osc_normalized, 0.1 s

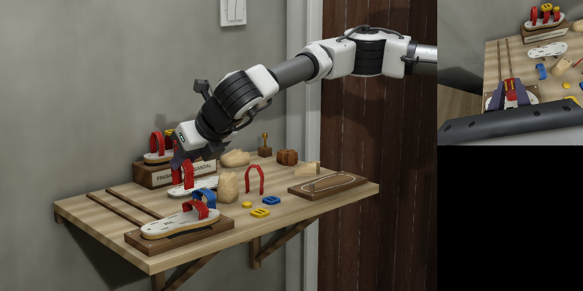R 571 616 984, 71 19 -68, 24 -97 -1, 21. Base. Camera -479 1044 1328, 87 -42 -27, -44 -90 -3

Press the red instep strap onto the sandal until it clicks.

[-0.023, 0.029, -0.063, -0.001, 0.001, -0.014, 1.00, 0.000, 0.000, 0.000]
